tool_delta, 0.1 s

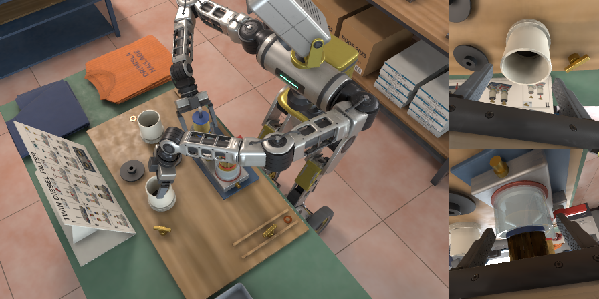R -109 1160 888, 29 69 -66, 91 0 40, 95. L -235 1133 661, -34 94 -8, 23 0 -97, 92. Base. Camera 1262, -2 82 57, 100 2 0

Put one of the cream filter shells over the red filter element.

R484499481500501500500 L507502518 B500500500
